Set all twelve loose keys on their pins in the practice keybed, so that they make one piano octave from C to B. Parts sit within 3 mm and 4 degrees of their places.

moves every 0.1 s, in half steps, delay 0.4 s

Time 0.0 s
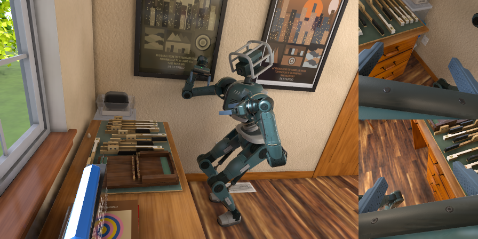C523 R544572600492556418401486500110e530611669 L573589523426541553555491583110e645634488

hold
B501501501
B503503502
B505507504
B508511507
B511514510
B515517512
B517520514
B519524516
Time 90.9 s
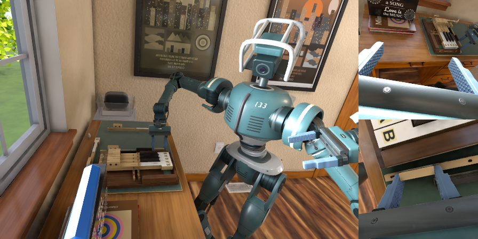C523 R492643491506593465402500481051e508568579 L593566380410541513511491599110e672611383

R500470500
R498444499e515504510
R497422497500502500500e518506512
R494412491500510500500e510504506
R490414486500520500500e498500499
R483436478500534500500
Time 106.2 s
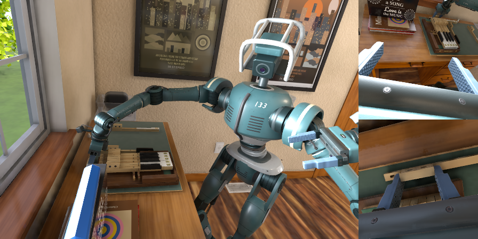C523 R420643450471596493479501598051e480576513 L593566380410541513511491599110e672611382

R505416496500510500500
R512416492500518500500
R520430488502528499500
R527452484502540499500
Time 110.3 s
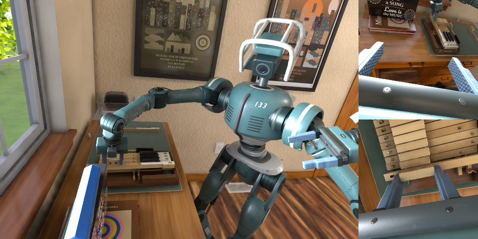C523 R450628434493596527597500523051e486571487 L593566380410541513511491599110e672611382

R502512499
hold
hold
hold
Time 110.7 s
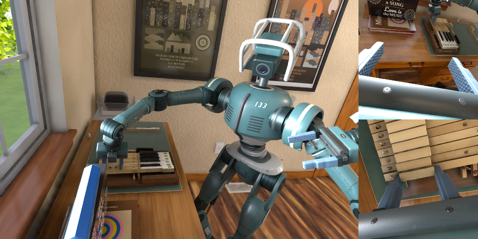C523 R450634434493596527597500523051e486573486 L593566380410541513511491599110e672611382

R500502500500500500512
hold
hold
R500500500
hold
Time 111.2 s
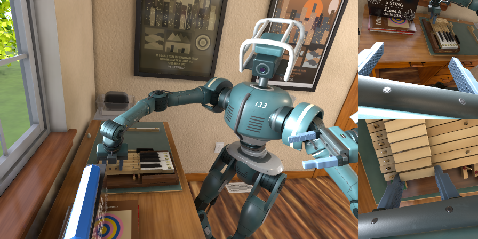C523 R450635434493596527597500523051e487574486 L593566380410541513511491599110e672611382

hold
R500488500
R500474500
R500458500500498500500
R499452502500494500500
R496462507500484500500
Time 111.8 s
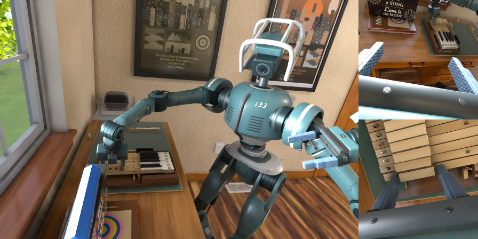C523 R450635434493596527597500523063e487574486 L593566380410541513511491599110e672611382

R494480516501472502500e487480528 Le500502500
R492494525502454501500
R491498534502440501500
R488500541502428501500
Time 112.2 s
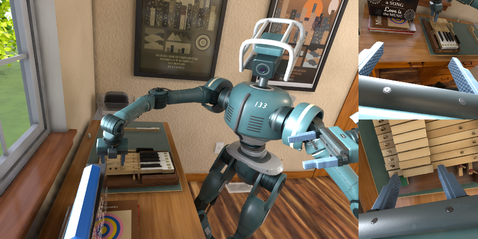C523 R450628434493596527597500525063e486571487 L593566380410541513511491599110e672611382

R487502543504422501500
R487502543504420501500
R487500543502420501500
R487500545501420502500
